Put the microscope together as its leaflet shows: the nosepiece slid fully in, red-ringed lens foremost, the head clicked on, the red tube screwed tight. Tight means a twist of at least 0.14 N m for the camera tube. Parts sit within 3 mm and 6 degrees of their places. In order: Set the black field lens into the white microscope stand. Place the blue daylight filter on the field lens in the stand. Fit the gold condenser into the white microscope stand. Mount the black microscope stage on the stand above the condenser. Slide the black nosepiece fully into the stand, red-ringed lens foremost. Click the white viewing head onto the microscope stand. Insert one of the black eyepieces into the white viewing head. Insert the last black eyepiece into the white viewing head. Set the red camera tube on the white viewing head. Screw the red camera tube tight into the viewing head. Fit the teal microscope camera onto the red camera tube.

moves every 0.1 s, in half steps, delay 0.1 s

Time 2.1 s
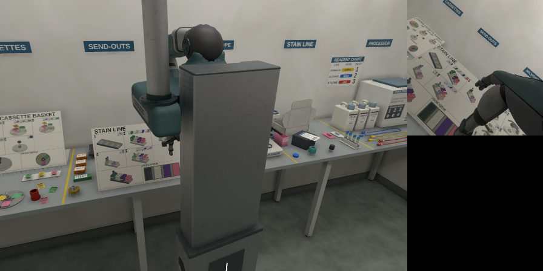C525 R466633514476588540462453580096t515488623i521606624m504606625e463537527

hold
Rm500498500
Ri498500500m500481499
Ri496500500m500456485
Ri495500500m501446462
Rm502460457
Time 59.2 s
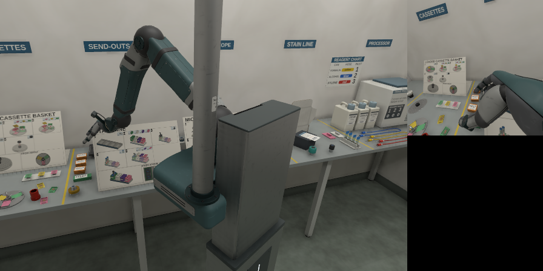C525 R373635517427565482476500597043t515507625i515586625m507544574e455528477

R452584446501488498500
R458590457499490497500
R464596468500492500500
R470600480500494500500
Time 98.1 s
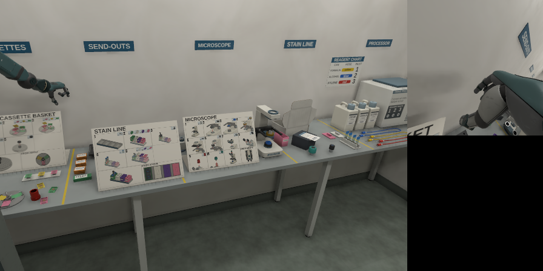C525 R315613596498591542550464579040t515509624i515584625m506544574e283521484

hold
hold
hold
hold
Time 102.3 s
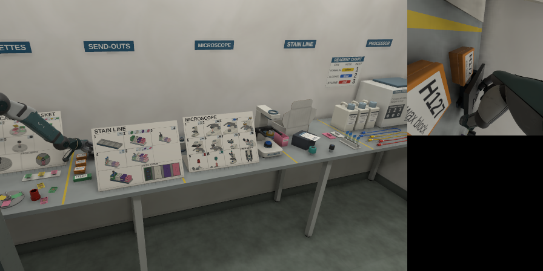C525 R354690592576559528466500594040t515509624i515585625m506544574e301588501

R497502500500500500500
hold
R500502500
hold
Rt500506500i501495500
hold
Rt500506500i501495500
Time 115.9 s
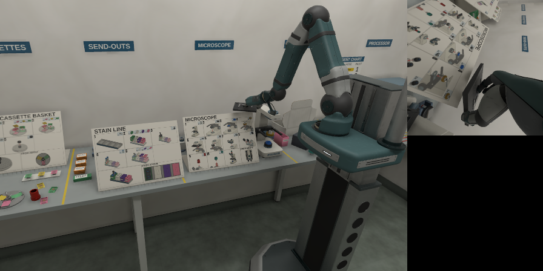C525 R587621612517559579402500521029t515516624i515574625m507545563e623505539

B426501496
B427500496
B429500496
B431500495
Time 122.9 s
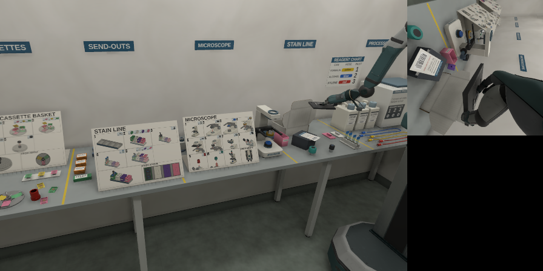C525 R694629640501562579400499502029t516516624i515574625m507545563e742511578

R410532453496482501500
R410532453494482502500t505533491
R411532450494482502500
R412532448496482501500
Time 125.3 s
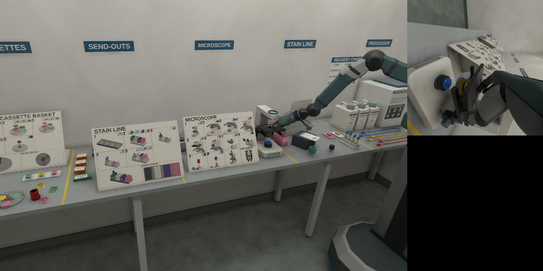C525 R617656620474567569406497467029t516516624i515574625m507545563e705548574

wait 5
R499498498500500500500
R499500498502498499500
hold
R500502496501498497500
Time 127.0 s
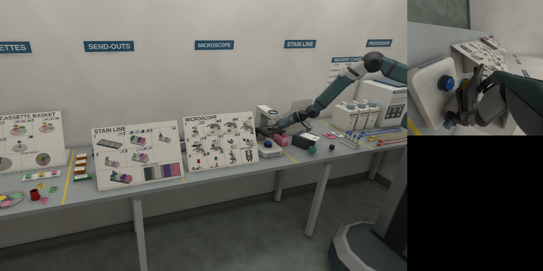C525 R617659619474567570406500465029t516516624i515574625m507545563e704550574

hold
R502500499t501517497i502484497
Rt501500500i500499500
Rt501498500i500502500
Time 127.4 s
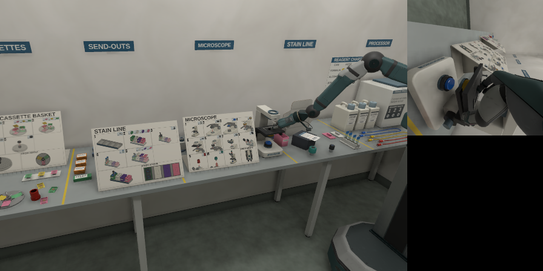C525 R617659620474567570406500465030t515515624i515575626m507545563e704550574

Rt501496500i499504500
R499500498t500492500i500509500m500499503
Rt500494500i500507500m500499506
Rt500497500m500500506
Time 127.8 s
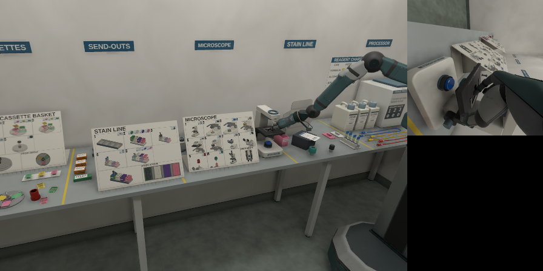C525 R617659619474567570406499465040t515508624i515583626m507544566e704550574

Rm500500506
Rt500501500m500500506
hold
hold
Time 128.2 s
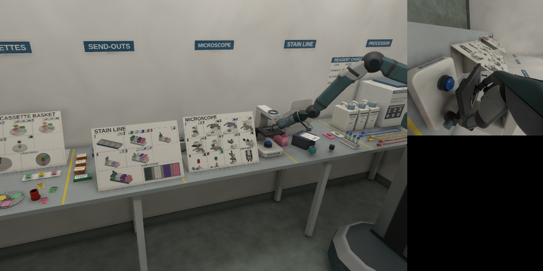C525 R617659619474567570406499465040t515508624i515584625m507544573e704550574

hold
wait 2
R500494500
R501484497
R504480488500498500500
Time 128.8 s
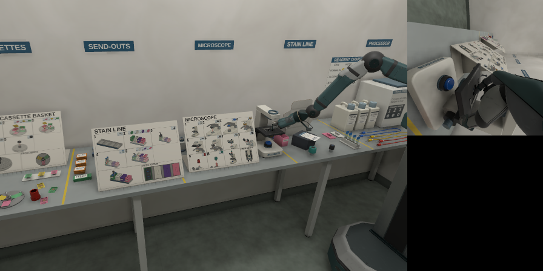C525 R617658619474567569406499465040t515509624i515584625m507544574e705549574

R509486473500496500500
R516490458500494500500
R520490445500494500500
R524486440500492500500
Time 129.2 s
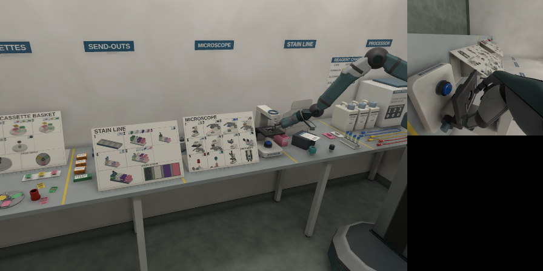C525 R620655611471567568408499462040t515509624i515584625m507544574e706543570

R524484438500492500500
R521486447500492500500
R515490460500494500500
R509492478
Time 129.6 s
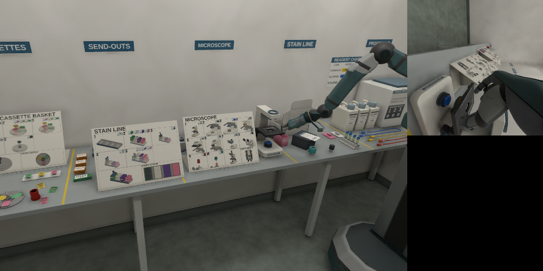C525 R624652599467567567410499457040t515509624i515584625m507544574e707537565

R503498490
hold
hold
hold
R515486501t500494500i500507500
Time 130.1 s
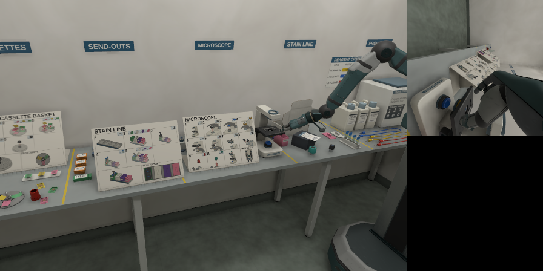C525 R624652598467567567410499456040t515509624i515584625m507544574e707537565

R534472504500502500500t500493500
R551458506500504500500
R564448510500506500500
R573440511499506498500
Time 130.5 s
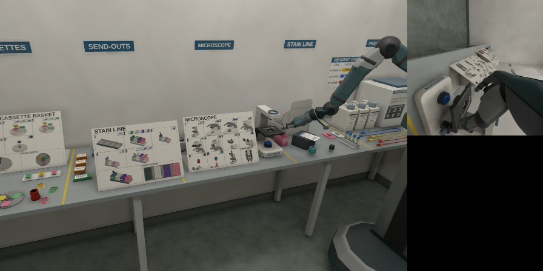C525 R634643599469567568409499459050t515502624i515591626m507544574e714527564

R578436514499508498500
R580436515500508500500
R578436515500508500500
R570442515500508500500
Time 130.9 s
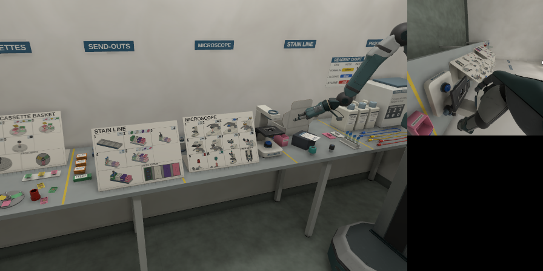C525 R649631601472567569407499463050t515502624i515591625m507544574e728513562

R559450514500508500500
R543464512
R529476508499504498500
R515490507
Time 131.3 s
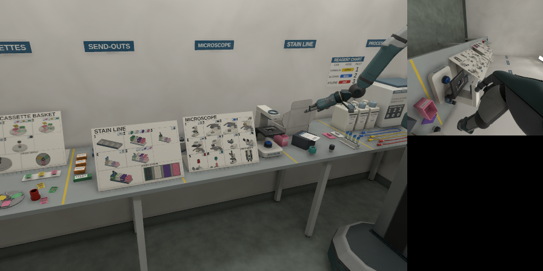C525 R660622603475567570405499467050t515502624i515591625m507544574e738506560

R506496504
hold
hold
hold
B503500500
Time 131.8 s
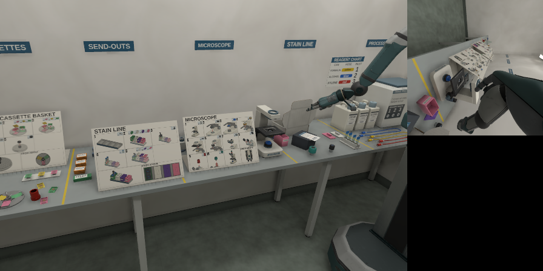C525 R662621603476567570405499468050t515502624i515591625m507544574e739505560

B507500499
B513500497
B518500495
B523500493
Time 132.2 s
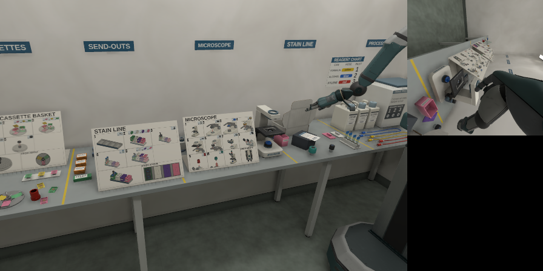C525 R657621601476567570405499468050t515502624i515591625m507544574e734505558

B528500491
B533499490
B537499489
B542499490
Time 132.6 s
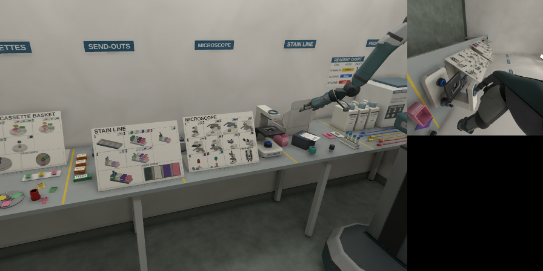C525 R647621600477567570405499470050t515502624i515591625m507544574e721505555

B547499491
B550499490
B554499490
B558499490
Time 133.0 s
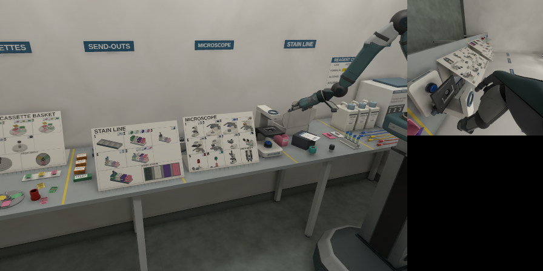C525 R626621596479567571404499472050t515502624i515591625m507544574e701505550

B561499490
B564498489
B567498489
B569499491
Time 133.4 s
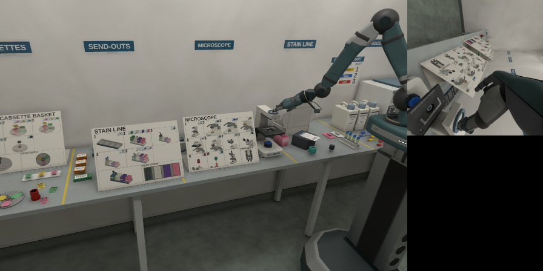C525 R606621594481567572403499476050t515502624i515591625m507544574e675505544

B571499492
B572499489
B574499489
B575499489
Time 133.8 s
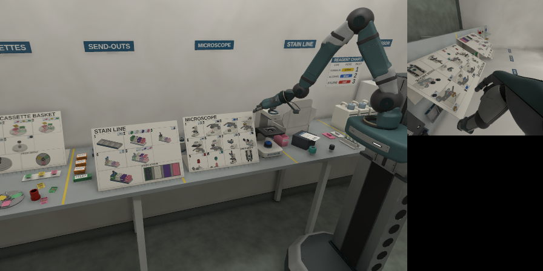C525 R574621589484567572402499479050t515502624i515591625m507544574e646505538

B575499489
B575499489
B575499489
B575499489
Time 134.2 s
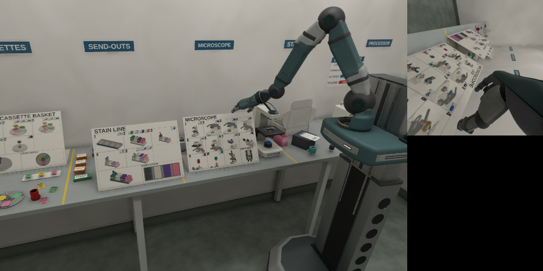C525 R549621587486567573402499482050t515502624i515591625m507544574e615505533

B574499489
B572499489
B570499490
B569499490
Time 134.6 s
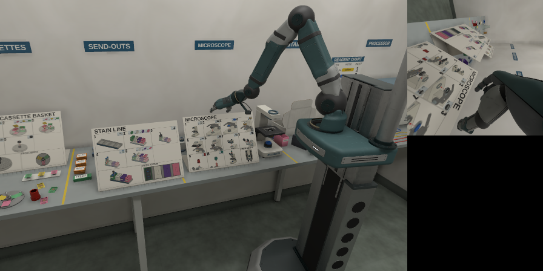C525 R520621586489567573401500485050t515502624i515591625m507544574e585505529

B567499490
B564499491
B561499492
B557499492
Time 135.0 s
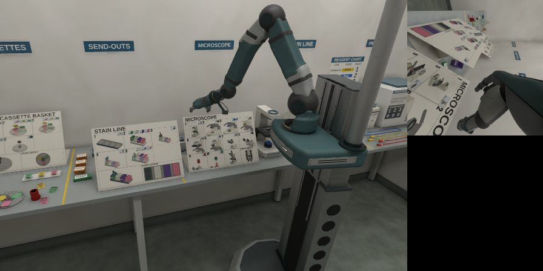C525 R492621585491567574401499489050t515502624i515591625m507544574e558505527

B553499492
B550499493
B546499494
B542500495
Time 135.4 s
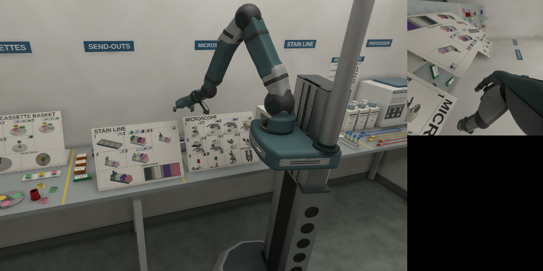C525 R472621585493567574400500491050t515502624i515591625m507544574e537505525

B537500496
B532500495
B527500495
B523500496
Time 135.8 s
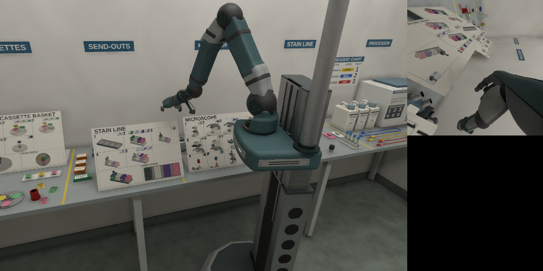C525 R460621585494567574400500492050t515502624i515591625m507544574e523505525

B518500497
B512500498
B507500498
B503500497
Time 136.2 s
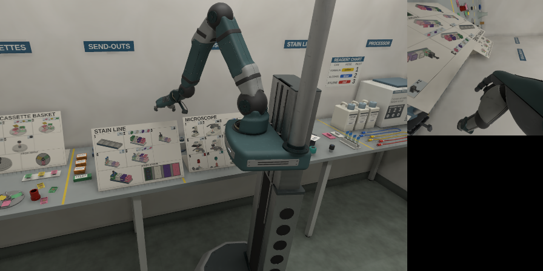C525 R453621585494567574400500493050t515502624i515591625m507544574e517505524

B502500493
B504500486
B508500477
B511499469
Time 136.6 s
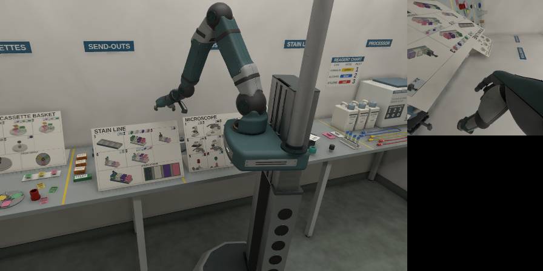C525 R455621589497567574400499497050t515502624i515591625m507544574e516505526

B513499462
R501500502 B516499457
B518499451
R499500501500500500500 B520499444
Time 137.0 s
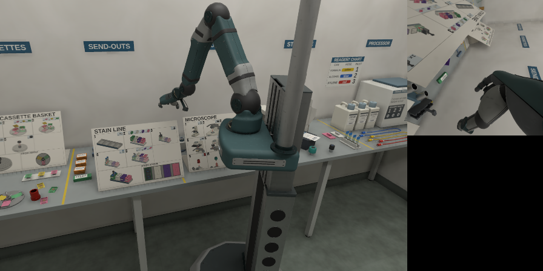C525 R462621603507567574400499510050t515502624i515591625m507544574e514505532

B522498438
R501500501 B525498433
B526498429
B527498427
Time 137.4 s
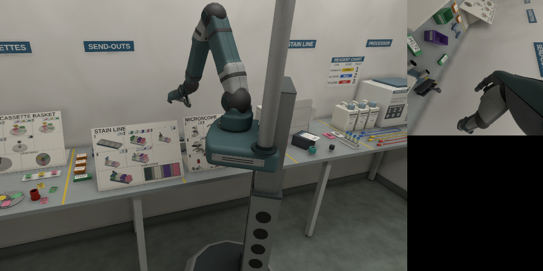C525 R473621620520567571404499527050t515502624i515591625m507544574e511505542

R502500501 B528498422
B529498420
B530497418
B530497417
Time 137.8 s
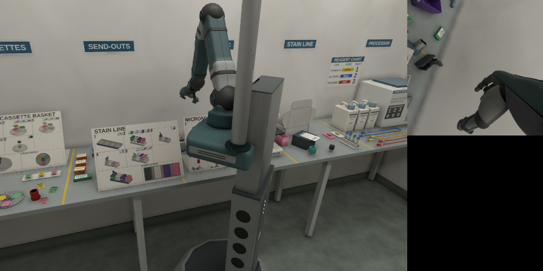C525 R495621641538567564415500552050t515502624i515591625m507544574e511505554

R502500501 B530497417
B530497419
B529497420
B528497423
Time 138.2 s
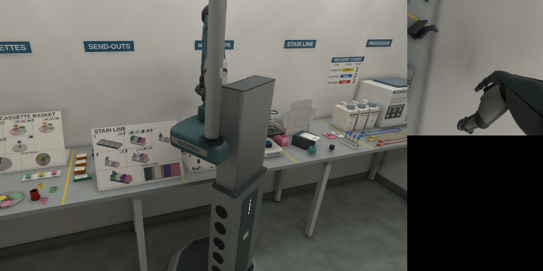C525 R520621654553567552430500572050t515502624i515591625m507544574e514505566

B527498426
B526498430
R500500500 B524498434
B522498438
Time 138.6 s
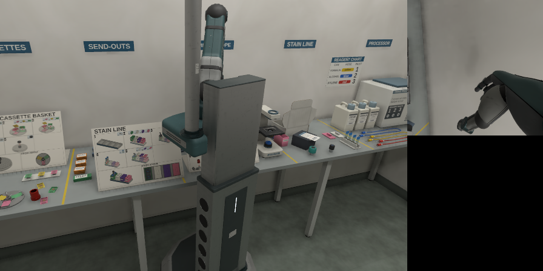C525 R541621660562567541445500584050t515502624i515591625m507544574e519505576

B519498445
B517498450
R500500500 B515498457
B513499464
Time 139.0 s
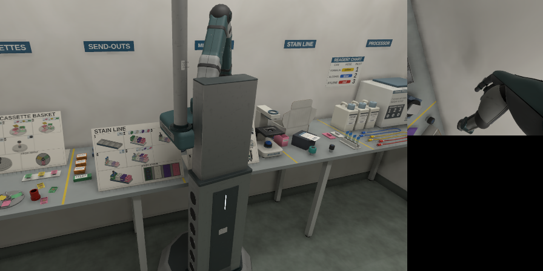C525 R561621662568567529461499592050t515502624i515591625m507544574e523505582

B510499472
R499498498 B507499479
B504499486
R497500499 B502499493
